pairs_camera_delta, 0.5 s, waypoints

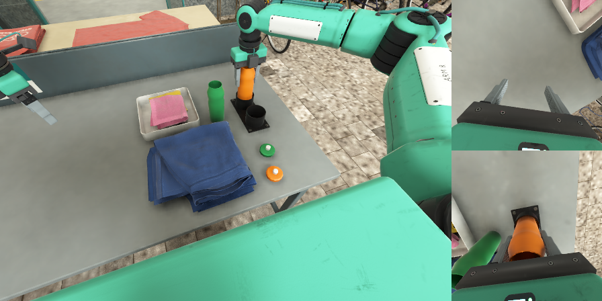R 76 -260 701, 1 58 81, 94 -27 19, 59. L -498 -101 507, 1 58 82, 84 44 -32, 81. Base. Camera 541, 0 -58 -82

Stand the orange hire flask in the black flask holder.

R: position x=+0 y=+3 z=+5 rotation rx=+0.4 ry=-0.1 rz=-0.5 grip=-2 | L: position x=-1 y=+0 z=+0 | base forward=+0 left=+0 turn_left=+0.0
